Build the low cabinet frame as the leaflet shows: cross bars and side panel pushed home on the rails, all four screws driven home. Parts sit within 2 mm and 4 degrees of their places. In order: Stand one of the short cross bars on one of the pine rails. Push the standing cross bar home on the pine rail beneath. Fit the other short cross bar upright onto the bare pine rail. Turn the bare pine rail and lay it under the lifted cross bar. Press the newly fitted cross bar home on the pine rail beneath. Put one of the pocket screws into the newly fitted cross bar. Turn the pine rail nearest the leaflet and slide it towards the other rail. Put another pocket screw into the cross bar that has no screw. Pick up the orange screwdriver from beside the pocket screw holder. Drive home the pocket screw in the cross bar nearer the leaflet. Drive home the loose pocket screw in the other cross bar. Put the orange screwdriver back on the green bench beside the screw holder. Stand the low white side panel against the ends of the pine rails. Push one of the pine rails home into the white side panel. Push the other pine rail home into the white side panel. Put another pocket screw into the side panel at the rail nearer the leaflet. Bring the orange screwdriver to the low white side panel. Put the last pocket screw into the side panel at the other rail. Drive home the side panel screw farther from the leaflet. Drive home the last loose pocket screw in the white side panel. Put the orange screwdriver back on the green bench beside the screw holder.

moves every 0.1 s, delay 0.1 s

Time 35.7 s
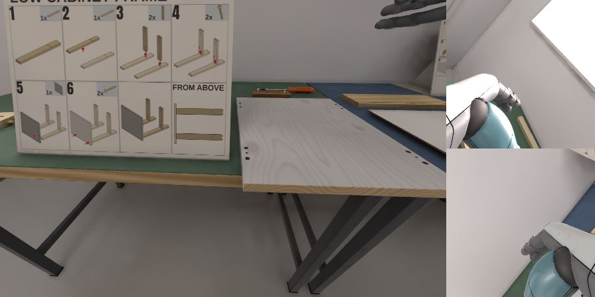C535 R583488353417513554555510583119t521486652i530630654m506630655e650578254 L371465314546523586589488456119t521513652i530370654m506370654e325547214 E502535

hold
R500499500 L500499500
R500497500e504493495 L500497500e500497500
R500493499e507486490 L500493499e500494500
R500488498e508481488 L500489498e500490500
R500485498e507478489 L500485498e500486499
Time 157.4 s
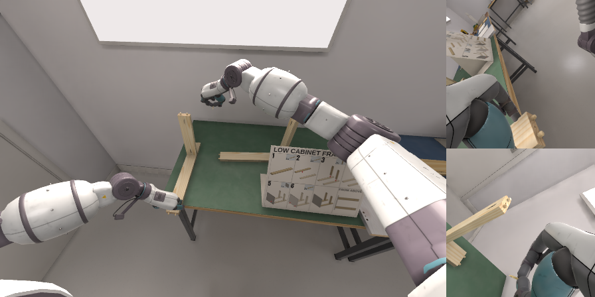C546 R486607433505588546403494523000t524549633i528566636m509555584e591574329 L442678329503597525401500512033t521479653i521405655m508446583e337586251 E502546

hold
hold
L499496500m500499498
L499493500501500500500
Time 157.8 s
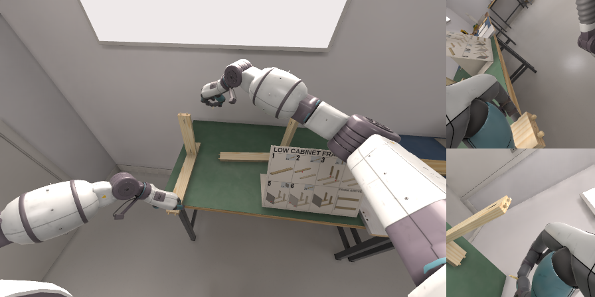C546 R486607433505588546403494523000t524549633i528566636m509555584e591574329 L442678329503597525401500512033t521479653i521405655m508446580e337586251 E502546

L500487500
L501481501
L500468503502500499500
L501457504
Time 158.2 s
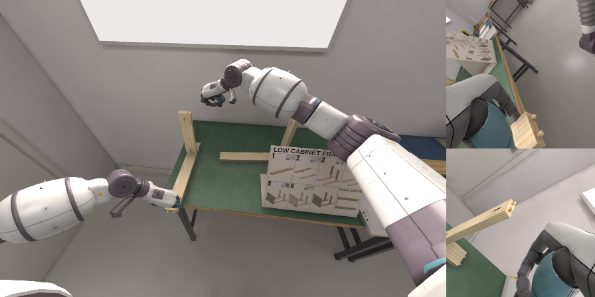C546 R486607433505588546403494523000t524549633i528566636m509555584e591574329 L442672330503596526401500512033t521479653i521405655m508445579e336584251 E502546

L501451506503500500500
L502451509503499500500
L501452512503499499500
L501453514503500499500
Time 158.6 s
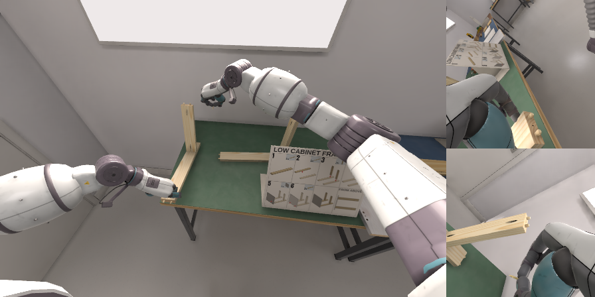C546 R486607433505588546403494523000t524549633i528566636m509555584e591574329 L442653333503595530401499511033t521479653i521405655m508445579e333576251 E502546

L502454516
L502454518503500500500
L502455520e500492511
L502456522503500499500
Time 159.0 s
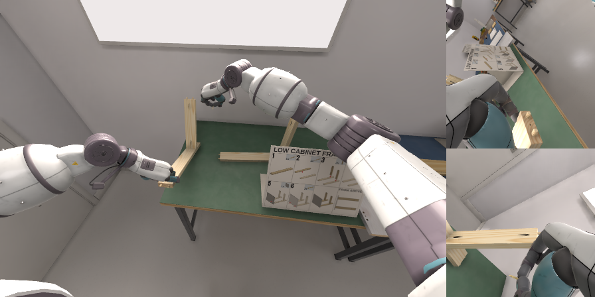C546 R486607433505588546403494523000t524549633i528566636m509555584e591574328 L443634340504594533401500512033t521479653i521405655m508445579e333572253 E502546

L503457524503500499500
L503458526503500500500
L504459528503499500500
L503460530503499500500
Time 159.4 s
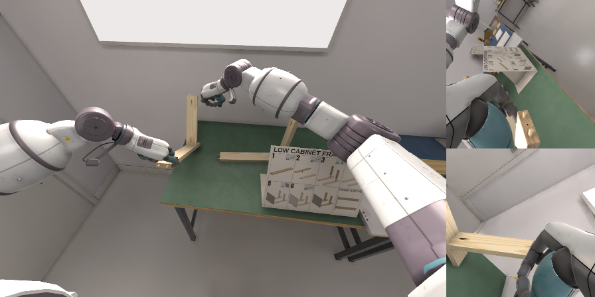C546 R486607433505588546403494523000t524549633i528566636m509555584e591574329 L444617350504593537401500512033t522479653i521405655m508445579e334571259 E502546

L504461531503500499500
L503462533503500500500
L504465535503500500500
L504466536503499500500
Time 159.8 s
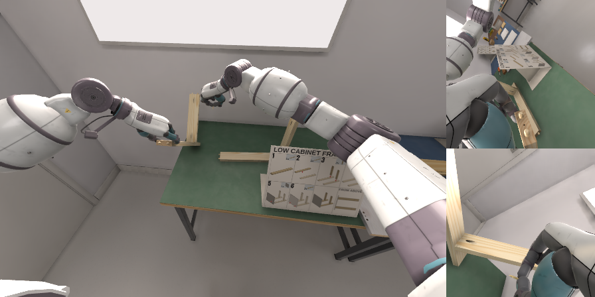C546 R486607433505588546403494523000t524549633i528566636m509555584e591574329 L445602363505592540401500512033t522479653i521405655m508445579e339574270 E502546

L504468538504499500500
R499500500 L504469539
R492503501 L505471540503500500500
R483507502 L505473540504500500500
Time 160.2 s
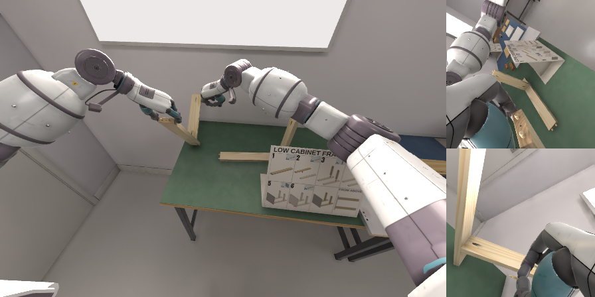C546 R486607433505588546403494523000t524549633i528566636m509555584e591574329 L447589379505590542401500512033t522479653i521405655m508445579e346575283 E502546

R471512503e477501507 L504479535
R465514504 L502485527503499500500t501468493m500499500
R461514504 L501491515
R461516504
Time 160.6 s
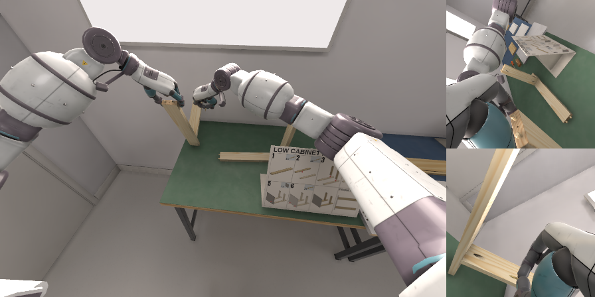C546 R474612435505589546403494523000t524549633i528566636m509555584e583575331 L449581392505589545401500511033t521479653i521406655m508444579e354575295 E502546

R461516504 L500499499501500500500
R463517504t501502498
R468523505i501497498m500500499
R476530506t501503498i501496498m500500498
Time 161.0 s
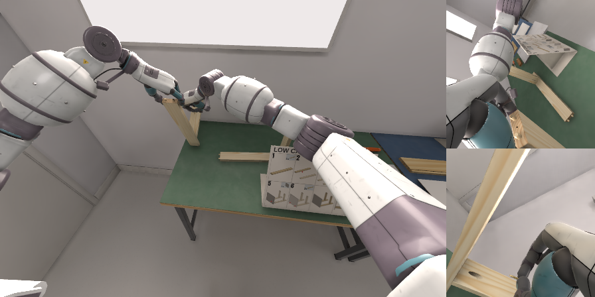C546 R459619437505589546403494522000t524549633i528566636m509555584e569577334 L449581392505589546401500511034t521479653i521405655m508444579e355575296 E502546

R487537506e480512499
R496538507m500500498
R501534506
R501526504
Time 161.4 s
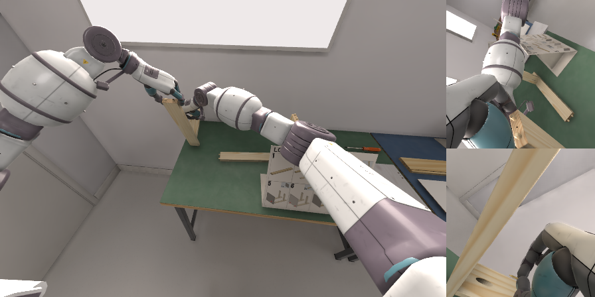C546 R454633439505589546403494523000t524549633i528566636m509555582e559581333 L449581392505589546401500511034t521479653i521405655m508444579e355575296 E502546

R500513502i500497498
Rt500502500i500498499m500500501
Rm500500502
Rm500500503
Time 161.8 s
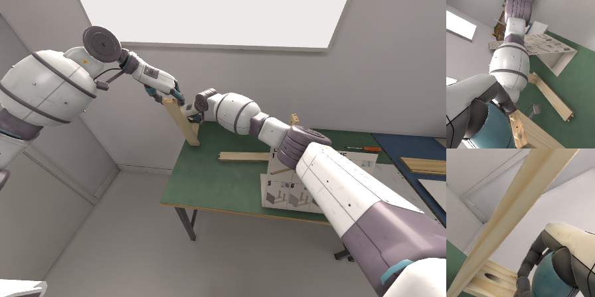C546 R454638440505588546403493522000t524549633i528566636m509555582e557585332 L449581392505589546401500511034t521479653i521405655m508444579e355575296 E502546

R500501500t501502499
hold
R500501499
R499507496503500499500
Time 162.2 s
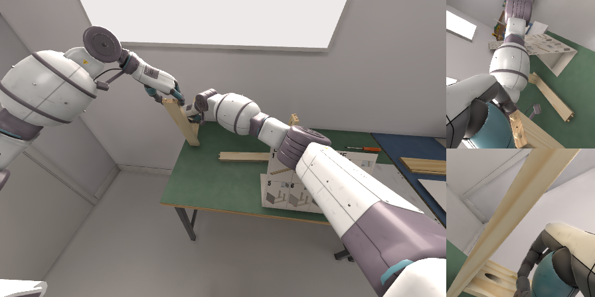C546 R454639440505588546403493522000t524549633i528566636m509555584e557585332 L449581392505589546401500511034t521479653i521405655m508444579e354575296 E502546

R498515493506500499500
R497520490507500499500
R497518491507500499500
R499514496505500499500
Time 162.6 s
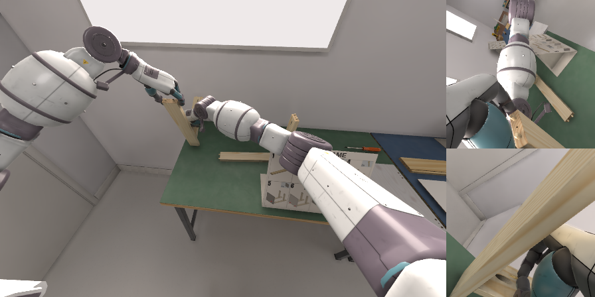C546 R453644438506585553403493522000t525549633i528566636m509555584e559589330 L449581392505589546401500511034t521479653i521405655m508444579e355575296 E502546

R500510500
R501506502
R500504501
R500502501
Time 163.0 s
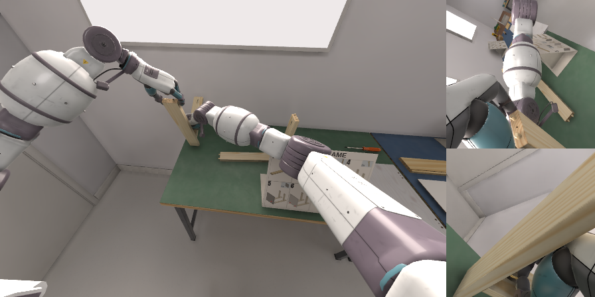C546 R453648437506583555403493522000t525549633i528566636m509555584e560592329 L449581392505589546401500511034t521479653i521405655m508444579e355575296 E502546

hold
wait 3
R500501501
R500502502
R500503502
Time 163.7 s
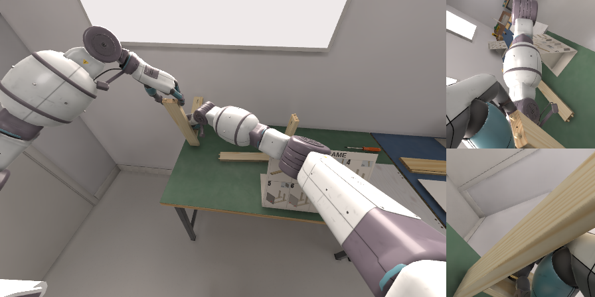C546 R453648438506583555403493522000t525549633i528566636m509555584e559592329 L449581392505589546401500511034t521479653i521405655m508444579e355575296 E502546

hold
hold
R500500500
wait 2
R500501500
R500502500
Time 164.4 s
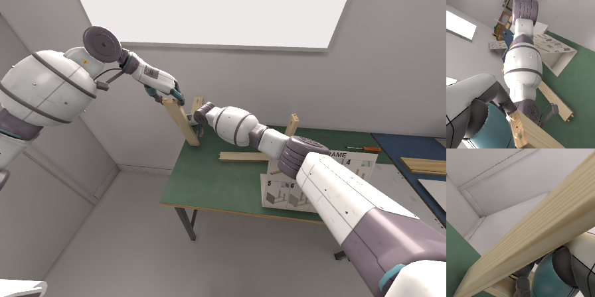C546 R453649438506583555403493522000t525549633i528566636m509555584e559592329 L449581392505589546401500511034t521479653i521405655m508444579e355575296 E502546

hold
hold
R501501500t500502499
Rt500503499i501497498
R501501499m500500499
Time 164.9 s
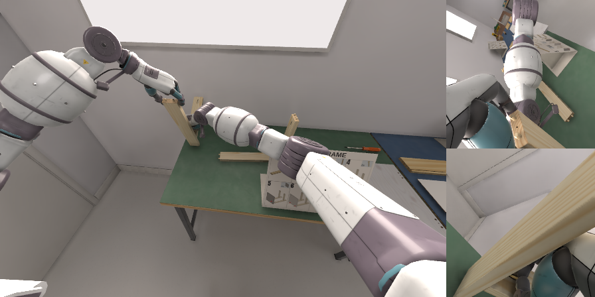C546 R453649438506583555403493522000t525549633i528566636m509555584e558592329 L449581392505589546401500511034t521479653i521405655m508444579e355575296 E502546

R501502497i501496498m500500498
R500503495i500497498
R500503495t500502499
R500503496t500503499
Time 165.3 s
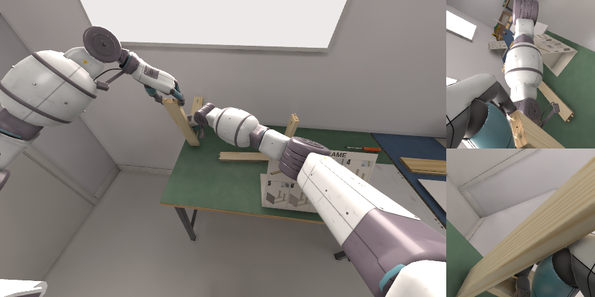C546 R454650437506583555403493522000t525549633i528566636m509555583e559593329 L449581392505589546401500511034t521479653i521405655m508444579e355575296 E502546

R499503496
R499503496i501496498m500500499
R499504496
R500504496
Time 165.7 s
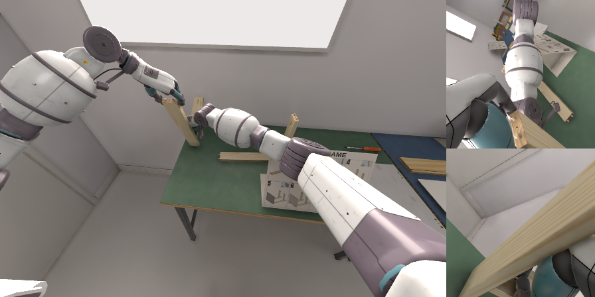C546 R454650436506584554403493522000t524549633i528566635m509555582e560593329 L449581392505589546401500512034t521479653i521405655m508444579e354575296 E502546

R500504497502501499500m500500499
R499504497
R497505497
hold
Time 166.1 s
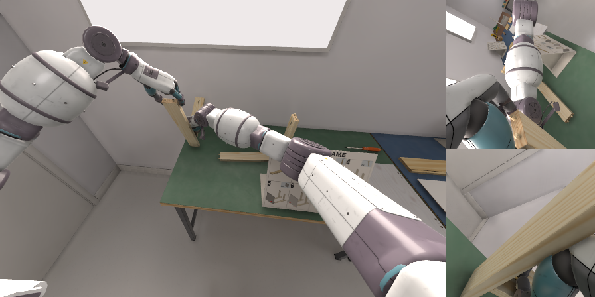C546 R454650435506584553403494522000t524549633i528566635m509555581e560593329 L449581392505589546401500512034t521479653i522406655m508444579e354575296 E502546

R498505496
Re505504499
Le499498500
hold
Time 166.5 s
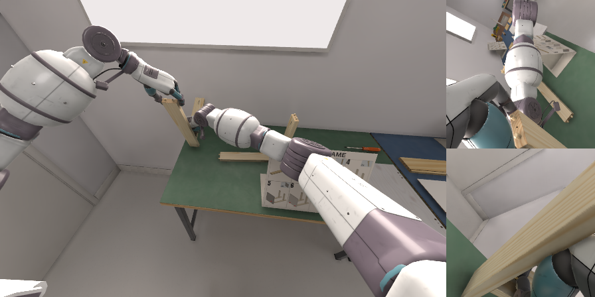C546 R453651434506585552403493521000t524549633i528566635m509555581e560593329 L449580392505589546401500512034t521479653i522406655m508444579e354575296 E502546

hold
hold
Rt500502499i500498499
Rt500499500i500499500
Ri500501500
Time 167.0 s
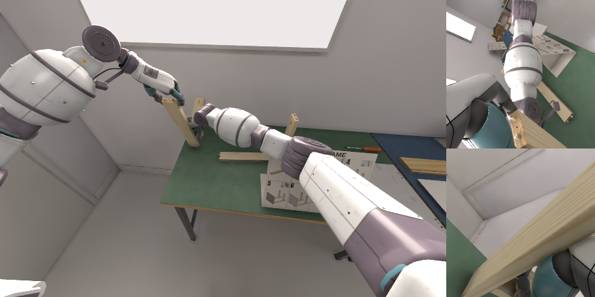C546 R453651434506585552403494521000t524549633i528566635m509555581e561592329 L449580392505589546401500512034t521479653i522405655m508444579e354574296 E502546

Rt500499500
Rt500499500i500502500
Rt501498500i500502500
Rt500494500i499507500m500500501
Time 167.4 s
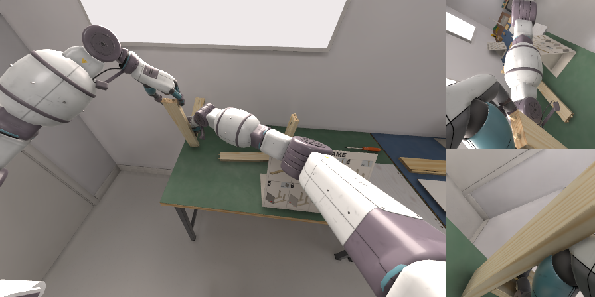C546 R454651434506585552403494521000t524547633i528567635m509555581e561592329 L449580392505589546401500512034t521479653i522405655m508444579e354574296 E502546

Rt501491500i499511501m500499506
Rt500491501i498511501m499500507
Rt501493500i498509501m499500508
Rm500500506
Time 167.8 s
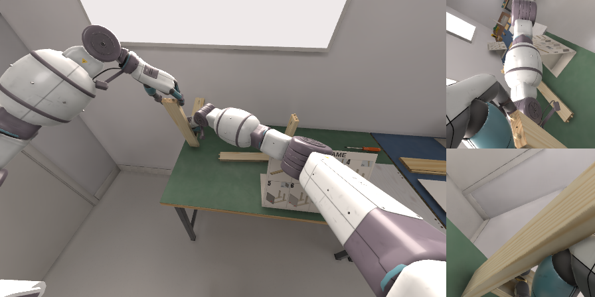C546 R454651434506585552403494521005t524540633i527575635m509554586e561592329 L449580392505589546401500512034t521479653i522406655m508444579e354574296 E502546

hold
R498502498t500503500i500499501m500500503
R498498498t500503499i500499500m500500501
R498488505t500505499i500497499m500500497
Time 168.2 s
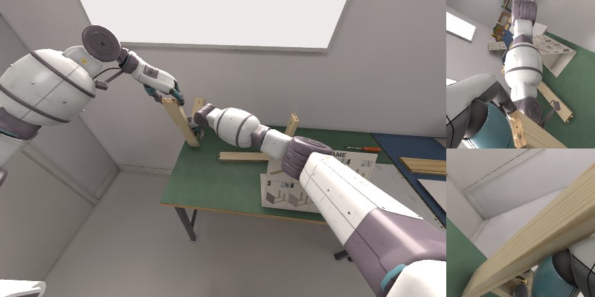C546 R454651434506585553402494521010t524536633i526579635m509554592e561592329 L449580392505589546401500512034t521479653i522406655m508444579e354574296 E502546

R499473517 Lt503468493
R499469520i500498499m500500496
R500482513m500500496
Rt500498501i500500501m500500504
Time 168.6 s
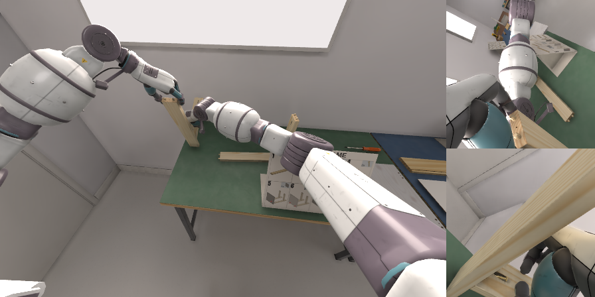C546 R454642439507583555403493522004t524541632i526577634m509554589e560588331 L449580392505589546401500512034t521479653i521405655m508444579e354574296 E502546

R501502501i500501501
Rt500501500i500499500m500500504
R500502500t500501500i500499500m500501502
R499508495499499500500t500502500m500501500
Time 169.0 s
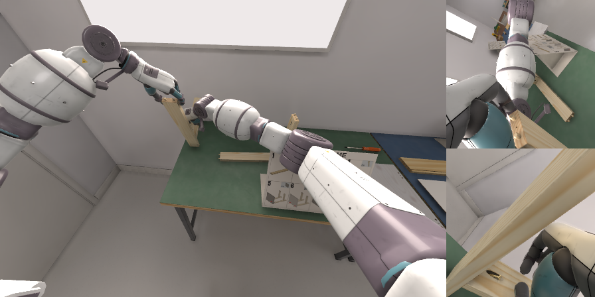C546 R454641440507583555403494522005t524539633i527577635m509554592e559588331 L449580392505589546401500511034t521479653i521405655m508444579e354574296 E502546

R499514491499497499500t500503499i500497499m500500497
R499518488498496498500t500500501i500500501m500500501
R499517489498497498500m500500501
R499514495
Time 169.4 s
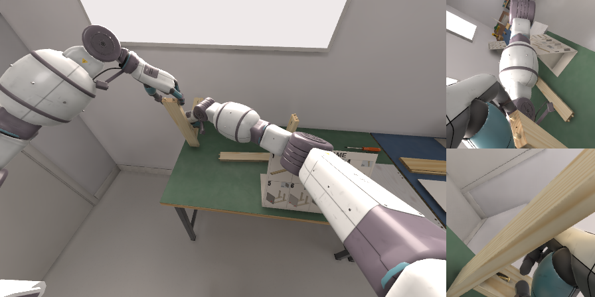C546 R454645437507584555402495519002t524542632i527575634m509554591e560589330 L449580392505589546401500511034t521479653i521405655m508444579e354574296 E502546

R500511501t500499500
R500508503
R500506502
R500505502
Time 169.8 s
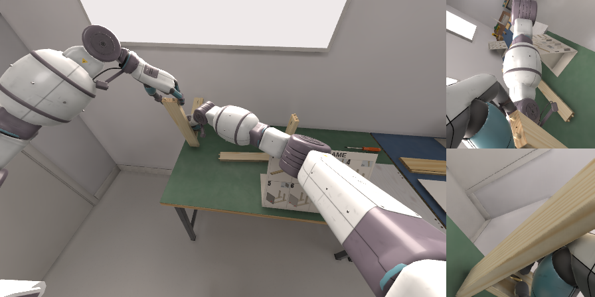C546 R453649436507584554402496518004t524541633i527576636m509555593e559591330 L449580392505589546401500511034t521479653i521405655m508444579e354574296 E502546

R501505502
hold
hold
R501504501
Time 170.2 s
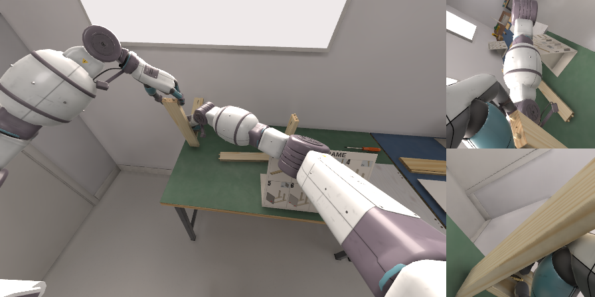C546 R453650437506584554402496518004t524541633i527575635m509555593e559591330 L449580392505589546401500511034t521479653i521405655m508444579e354574296 E502546

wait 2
R501503501495500500500
R501501501490500501500
R501501501
R500502501496500500500
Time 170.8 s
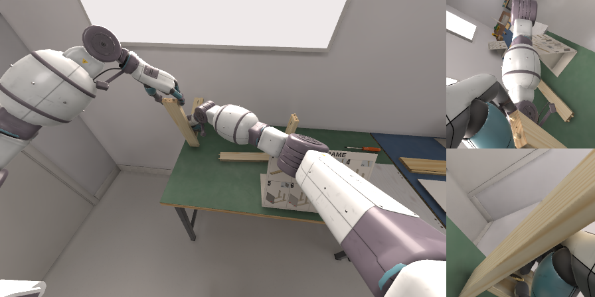C546 R453650436506587548402496518004t524541633i527576635m509555593e557590330 L449580392505589546401500511034t521479653i521405655m508444579e354574296 E502546

hold
R501502502i499501501
hold
hold
